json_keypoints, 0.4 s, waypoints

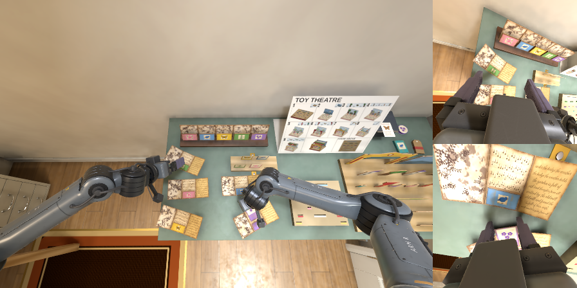R 275 -139 13, -2 -1 -100, 45 -89 0, 50. L 412 179 189, 50 -27 -82, -1 -95 31, 94. Base. Head 0 69. Camera 216 0 890, 36 0 -93, 0 -100 0
{"right": {"points": [277.4, -138.0, 133.4, 259.1, -108.0, 13.4, 290.5, -170.3, 13.4]}, "left": {"points": [352.7, 211.9, 287.8, 412.1, 125.1, 206.6, 412.8, 233.5, 171.3]}, "base": [0.0, 0.0, 0.000], "head": [-0.002, 1.200]}

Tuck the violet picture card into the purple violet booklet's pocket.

{"right": {"points": [270.9, -140.7, 133.7, 259.7, -103.7, 14.0, 294.0, -171.4, 13.9]}, "left": {"points": [352.4, 212.0, 288.4, 411.8, 125.2, 207.2, 412.5, 233.6, 171.9]}, "base": [0.4, -0.6, 0.000]}
